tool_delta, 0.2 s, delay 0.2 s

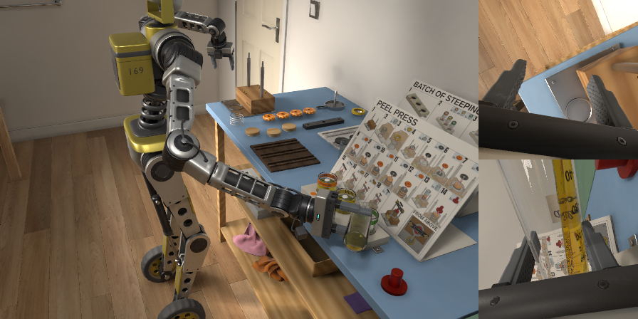R 300 609 767, 91 -1 -40, -3 100 -9, 51. L -70 546 1829, 12 91 39, 96 0 -28, 72. Base. Camera 716, 0 49 87, 100 0 0

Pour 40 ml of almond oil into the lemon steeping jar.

R500498500500500498489 L500500500 B500500500
